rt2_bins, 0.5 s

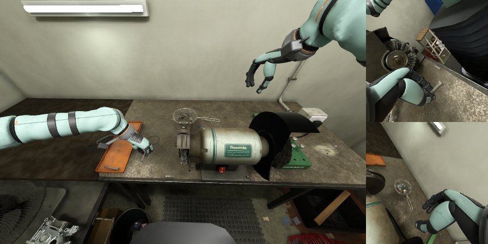R 457 -205 373, 0 0 -100, 96 30 0, 28, tips 13 19 104, 18 60 106, 3 59 105. L 390 177 93, 8 5 -100, 14 99 6, 3, tips 12 -31 104, 18 -46 106, 4 -47 106. Base. Head 2 40. Camera 104 4 548, 73 2 -68, 3 -100 0

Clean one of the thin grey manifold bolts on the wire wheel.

0 128 128 128 128 128 128 166 128 128 128 128 128 128 128 128 128 111 105 131 171 99 40 255 128 128 128 128 128 128 128 128 128 128 128 128 128 128
